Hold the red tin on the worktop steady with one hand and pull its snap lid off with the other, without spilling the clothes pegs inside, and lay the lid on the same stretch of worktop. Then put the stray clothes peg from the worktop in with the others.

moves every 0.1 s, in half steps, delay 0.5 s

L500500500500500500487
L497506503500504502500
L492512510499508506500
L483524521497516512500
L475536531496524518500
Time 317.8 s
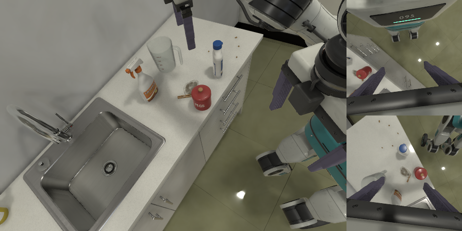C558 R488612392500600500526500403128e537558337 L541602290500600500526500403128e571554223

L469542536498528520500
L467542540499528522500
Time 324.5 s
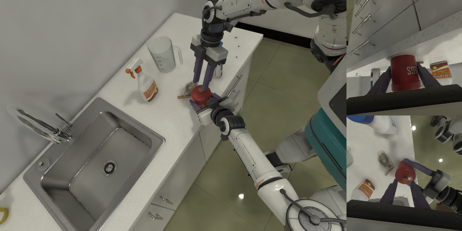C558 R495654366472594480557500418042e552550329 L493676370464550579409500458075e544622249

R500500500500500500460
R500500500500500500460
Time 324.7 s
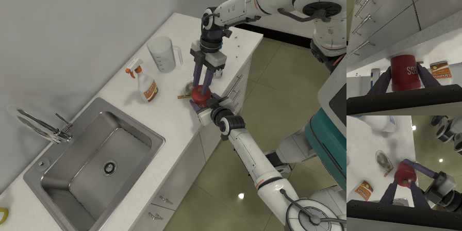C558 R494657366472594480557500418042e549551330 L493676370464550579409500458075e544622249

R500500500500500502460
hold
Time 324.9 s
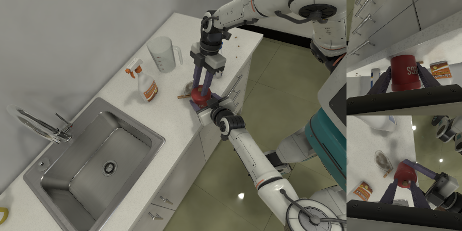C558 R494658366472594480557500418042e549551330 L493676370464550579409500458075e544622249

R500502500500500500475
hold
hold
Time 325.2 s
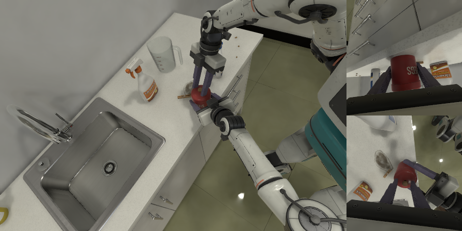C558 R494658366472594480557500418042e549551330 L493676370464550579409500458075e544622249

hold
R497494503 L500506500
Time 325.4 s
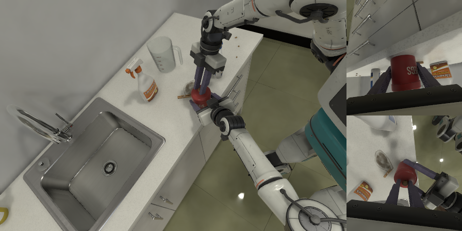C558 R494658365472594480557500418017e549551330 L493676370464550579409500458075e544622250

R497486503e510494500 L500512500e502518498
R498480502 Le503520497
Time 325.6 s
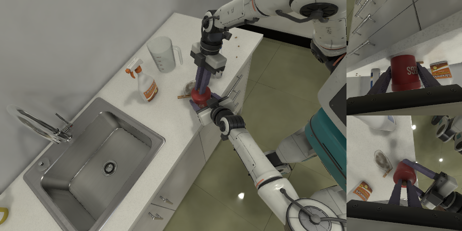C558 R494658365472594480557499418017e549551330 L493676370464550579409500458075e544622250

R498478502
R498474500
R500468500
R500468500 L500508498
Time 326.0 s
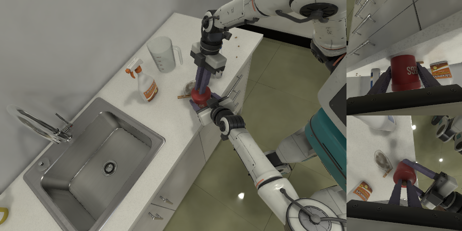C558 R494657366472594480557500418017e550550330 L493676370464550579409500458075e544623250

R500474500 L500502498
R500484500
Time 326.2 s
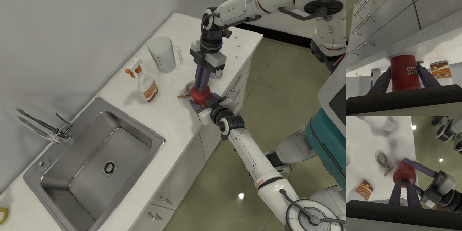C558 R494655366472594480557500418017e552550329 L493676370464550579409500458075e544624249

hold
hold
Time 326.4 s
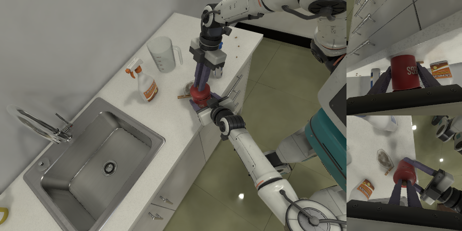C558 R494651366472594481557500418017e553549328 L493676370464550579409500458075e544624249

hold
hold
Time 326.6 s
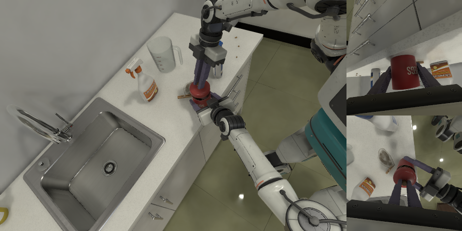C558 R494648366472594481557500418017e555549327 L493676370464550579409500458075e544624249

R481506492
R461512481 L498500500500500500530
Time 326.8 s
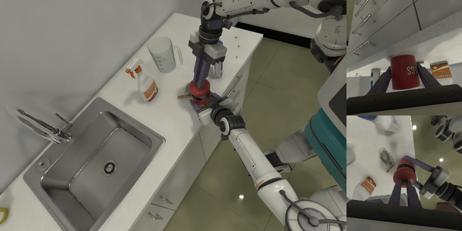C558 R494647366472594481557500418017e555549327 L493676370464550579409500458075e544624249

R439518470e468520495
R422522462e461524500
R412526456e458528505
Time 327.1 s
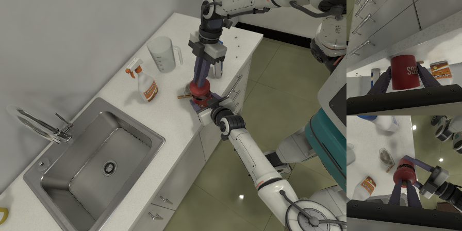C558 R494647366472594481557500418017e555549327 L493676370464550579409500458075e544624249

R408528455e454534502
R410530455e451542499
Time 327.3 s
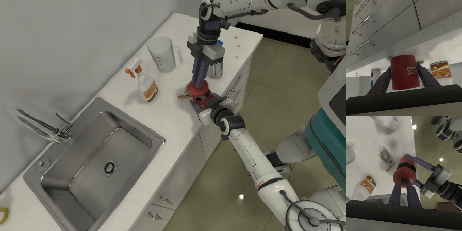C558 R490648364472594481557500418017e553551327 L493676370464550579409500458075e544624249

R414536456e451548499
R424554463e452552502
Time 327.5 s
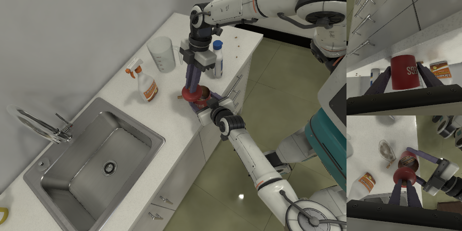C558 R481650360473594481557500418017e549553326 L493676370464550579409500458105e544624249

R441568472e454552504
R465566484e466540505
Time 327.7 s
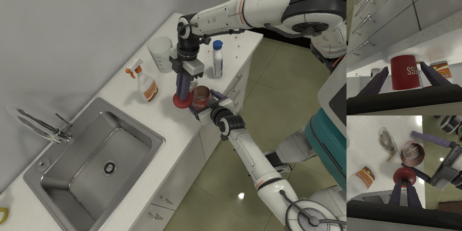C558 R471653354473594481557500418017e543557326 L493676370464550579409500458105e544624249

R485554495
R496540499
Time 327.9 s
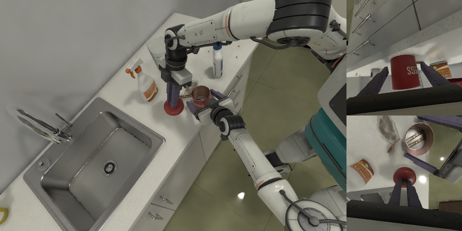C558 R462657349473594481557500418017e538562326 L493676370464550579409500458105e544624249

R500528500500500500528
R500514500
